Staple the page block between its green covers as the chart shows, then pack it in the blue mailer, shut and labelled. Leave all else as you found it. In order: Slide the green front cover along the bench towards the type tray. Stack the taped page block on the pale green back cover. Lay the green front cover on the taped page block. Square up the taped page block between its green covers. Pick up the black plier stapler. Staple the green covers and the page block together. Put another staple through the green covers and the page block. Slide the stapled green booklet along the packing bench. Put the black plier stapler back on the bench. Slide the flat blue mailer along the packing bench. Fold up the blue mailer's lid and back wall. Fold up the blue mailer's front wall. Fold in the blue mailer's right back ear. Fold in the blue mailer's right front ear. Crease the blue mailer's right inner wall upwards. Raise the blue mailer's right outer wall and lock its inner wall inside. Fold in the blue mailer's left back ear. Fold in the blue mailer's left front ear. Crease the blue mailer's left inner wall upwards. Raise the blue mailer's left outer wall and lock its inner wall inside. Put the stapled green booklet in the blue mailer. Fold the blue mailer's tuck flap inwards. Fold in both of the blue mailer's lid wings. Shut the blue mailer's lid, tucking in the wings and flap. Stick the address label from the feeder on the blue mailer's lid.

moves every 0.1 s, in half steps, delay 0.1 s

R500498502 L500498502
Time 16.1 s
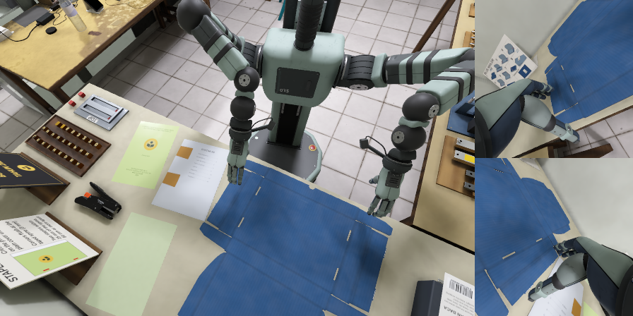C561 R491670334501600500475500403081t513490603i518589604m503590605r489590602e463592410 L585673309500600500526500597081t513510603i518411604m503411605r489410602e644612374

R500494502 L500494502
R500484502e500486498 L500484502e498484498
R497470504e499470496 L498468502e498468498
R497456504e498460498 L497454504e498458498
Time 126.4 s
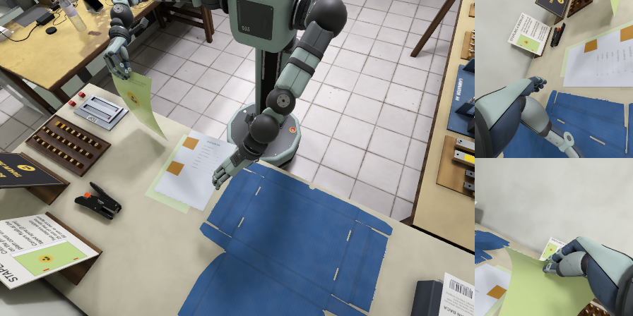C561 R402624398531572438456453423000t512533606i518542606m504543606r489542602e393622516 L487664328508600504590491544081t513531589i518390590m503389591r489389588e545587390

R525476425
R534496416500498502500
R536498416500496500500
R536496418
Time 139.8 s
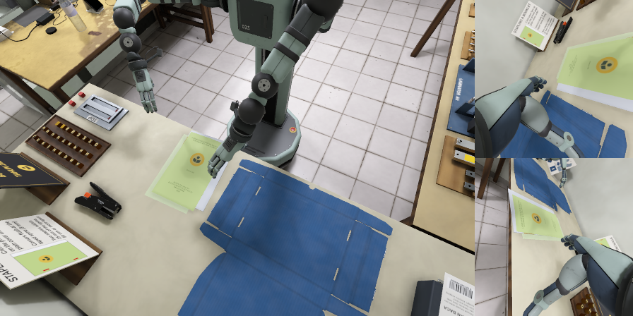C561 R405668416501600495528495404081t513469589i518610590m503611591r490611587e393617510 L478669345505600503575494565081t513531589i518390590m503389591r489389588e539577398

R469492591508478503500 L465526578498466502500
R472492587506478501500 L465524578498466502500
R482494554504486501500 L464522580497466504500
R495498520 L464524580497468504500
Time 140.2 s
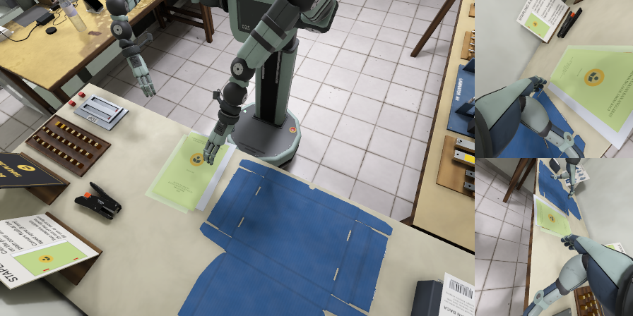C561 R398667432500600499542499409081t513469589i518610590m503611591r490611587e394617520 L471674360503600503559496581081t513531589i518390590m503389591r489389588e531576403

L465524576498468502500
L465526576498466502500
L465524578498464502500e438536528
L467522576498468502500e451548507
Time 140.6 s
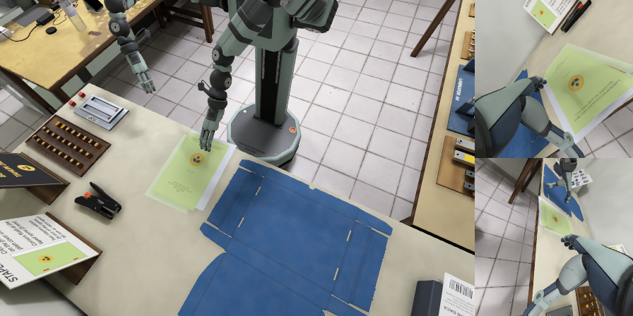C561 R397667435500600500544500410081t513469589i518610590m503611591r490611587e394617521 L462680378501600501535499594081t513531589i518390590m503389591r489389588e513580413

L483512546500480502500e472534500
L498504516
hold
hold
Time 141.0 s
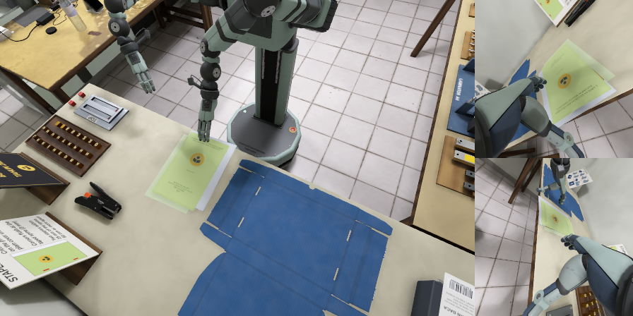C561 R397667435500600500544500410081t513469589i518610590m503611591r490611587e394617521 L459682387500600500523500597081t513531589i518390590m503389591r489389588e510584414

hold
hold
L500498500
L500500498
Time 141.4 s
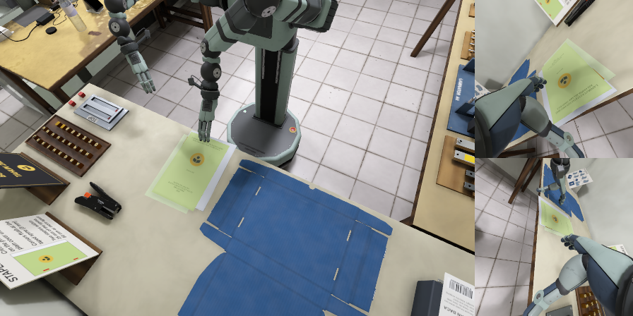C561 R397667435500600500544500410081t513469589i518610590m503611591r490611587e394617521 L459682387500600500523500597081t513531589i518390590m503389591r489389588e510584414

L502500498
hold
hold
B503499500
